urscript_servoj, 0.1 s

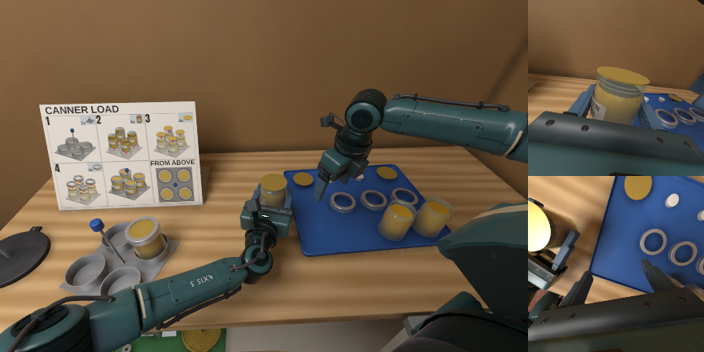R joints 76 81 -80 114 83 -79 -157, 408 -379 150, 14 3 -99, 19 -98 0, 86. L joints 55 -12 -102 65 -48 -47 -67, 493 -271 113, 76 -65 0, -65 -76 0, 67. Torso joints 470. Base. Head -27 40. Camera 105 -39 547, 68 -35 -65, -46 -89 0
servoj([1.3312, 1.4120, -1.4049, 1.9920, 1.4545, -1.3867, -2.7468]) # right
rq_move(55) # right
servoj([0.9529, -0.2067, -1.7759, 1.1286, -0.8299, -0.8163, -1.1637]) # left
rq_move(100) # left
set_torso([0.470])
set_base([0.000, 0.000, 0.0000])
set_head([-0.4781, 0.7044])

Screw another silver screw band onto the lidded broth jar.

servoj([1.2832, 1.4815, -1.4180, 1.9188, 1.4558, -1.3682, -2.7283]) # right
servoj([0.9532, -0.2063, -1.7751, 1.1307, -0.8291, -0.8176, -1.1655]) # left
rq_move(124) # left
set_head([-0.4757, 0.7037])
